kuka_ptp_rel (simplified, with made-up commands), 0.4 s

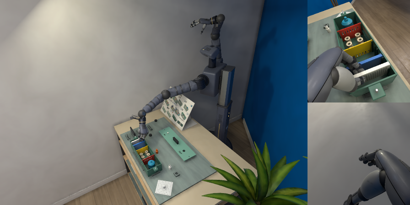R joints 163 12 -53 74 87 -104 36, 222 9 825, 68 7 -73, 59 54 60, 96, tips 15 -12 123, 21 106 124, 4 106 125, -13 107 122, -28 104 102. L joints 74 38 100 46 -113 -53 91, 301 869 92, 21 34 -92, 91 -42 5, 4, tips 14 -36 124, 21 -55 126, 5 -55 125, -10 -43 56, -22 -42 51. Torso joints 695. Base. Camera -627 1666 1219, 56 -63 -53, -78 -62 -10

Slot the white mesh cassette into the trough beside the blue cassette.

L: PTP_REL {A1 -0.04, A2 0.05, A3 0.00, A4 -0.10, A5 0.01, A6 -0.03, A7 0.04}
L: GRIP(11.1)
L: SET_thumb({thumb_x -2.2, thumb_y 25.5, thumb_z 8.2})
L: SET_index({index_x 0.3, index_y -16.9, index_z 5.4})
L: SET_middle({middle_x 1.3, middle_y -11.1, middle_z 3.8})
